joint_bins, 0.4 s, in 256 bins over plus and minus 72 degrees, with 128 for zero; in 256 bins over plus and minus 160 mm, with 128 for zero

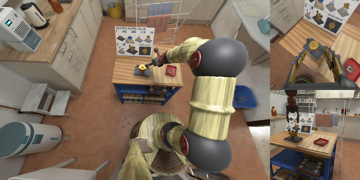R joints 4 -7 56 93 66 22 83, 622 56 229, 47 31 -82, 55 -84 0, 70. Torso joints 310. Camera 37 191 958, 41 0 -91, 0 -100 0

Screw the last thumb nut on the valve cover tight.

128 127 130 127 130 128 126 135 128
